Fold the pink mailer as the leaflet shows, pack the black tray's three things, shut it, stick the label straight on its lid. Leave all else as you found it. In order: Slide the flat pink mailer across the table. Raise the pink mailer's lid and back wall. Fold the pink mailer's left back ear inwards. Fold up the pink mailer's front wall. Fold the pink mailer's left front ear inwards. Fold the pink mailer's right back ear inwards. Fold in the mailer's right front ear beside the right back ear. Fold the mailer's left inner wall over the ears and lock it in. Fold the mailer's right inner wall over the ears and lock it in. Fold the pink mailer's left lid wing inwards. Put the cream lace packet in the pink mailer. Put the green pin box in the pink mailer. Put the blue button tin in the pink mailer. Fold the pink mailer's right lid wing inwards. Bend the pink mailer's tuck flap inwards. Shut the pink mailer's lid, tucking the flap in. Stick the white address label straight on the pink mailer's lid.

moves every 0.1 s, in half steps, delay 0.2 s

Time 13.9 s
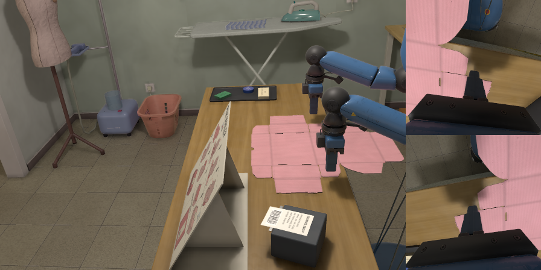C529 R591681601500600500490500401000e662638568 L581681503500600500489500401000e649638464

R500500500
R500502500
R500506500 L500506500
R500512500 L500512500
R499520499 L499520501
R497528500 L499528501
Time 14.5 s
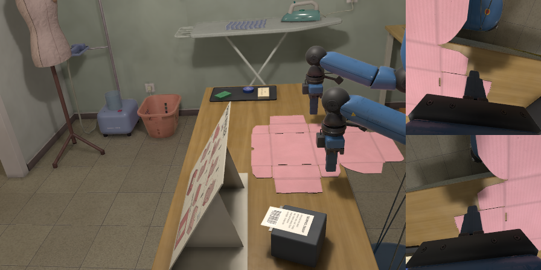C529 R591682601500600500490500401000e662639568 L581682503500600500489500401000e649638464

R497532500 L499532501
R497530500 L499532501
R500524500 L499524501
R500514500 L499514501
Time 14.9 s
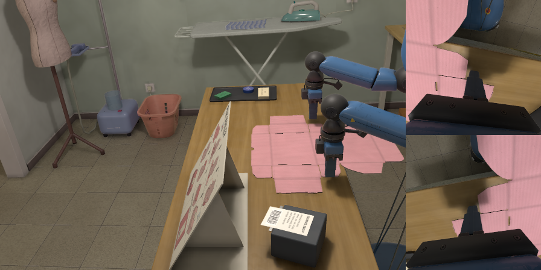C529 R591688601500600500490500401000e663639568 L580688503500600500489500401000e650638464

R499506499 L499506501
R494502497 L496504501
R491502497 L493504504
R489504497 L490504507
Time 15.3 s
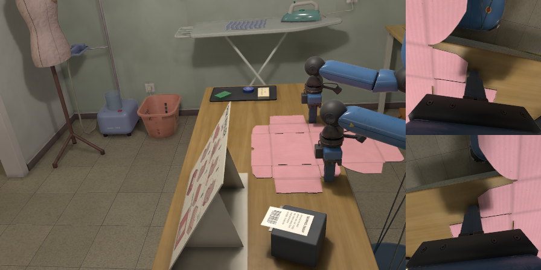C529 R590691601500600500489500401000e663639568 L580691503500600500489500401000e649638464

R489504497 L487506510
R490504499 L487506510
R492504509 L489506517
R492504520 L492506526
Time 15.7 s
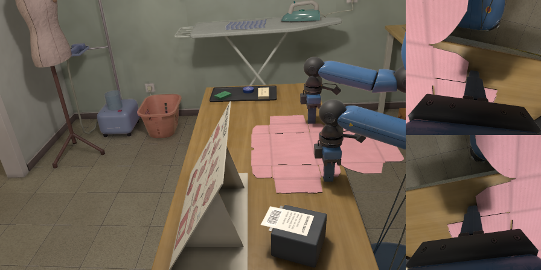C529 R589691600500600500489500401000e661638568 L579691504500600500489500401000e648638465

R492504537 L493506541
R493504552 L493506555
R492504559 L492506565
R489504562 L491506569501498501500
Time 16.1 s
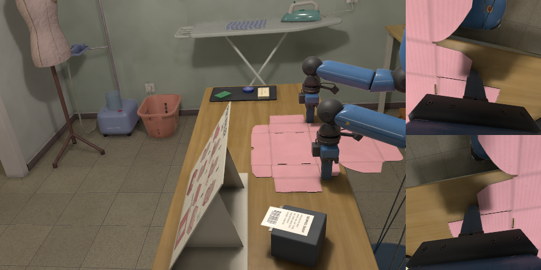C529 R588691604500600500490500401000e659638569 L578691507500600500490500401000e646637467

R485504561500498500500 L486506571
R481504560 L481506568
R472504557500498500500 L475506568501498499500
R466504554 L469506565
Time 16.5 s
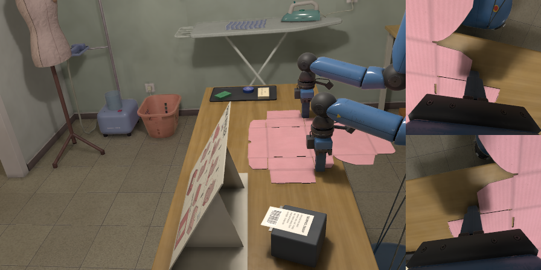C529 R586691617499600500490500400000e651637576 L576691521500600500490500400000e638635474

R462504550499498499500 L464506563501498501500
R459504547500496500500 L458506560501498501500
R456504541 L454506556503498500500
R452504537499498499500 L449506551503496500500
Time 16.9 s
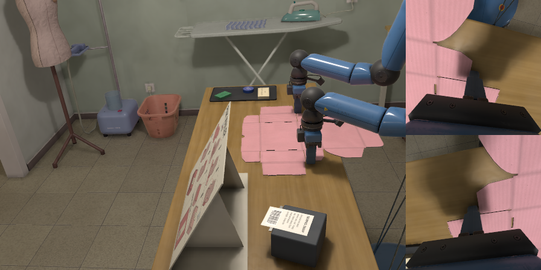C529 R579691629500600500491500400000e642634583 L570691532500600499492499400000e630631483

R447504532499496499500 L444506549
R445504527 L440506544503496503500
R444504523497496500500 L438506537
R442504519497496500500 L441506532503496500500
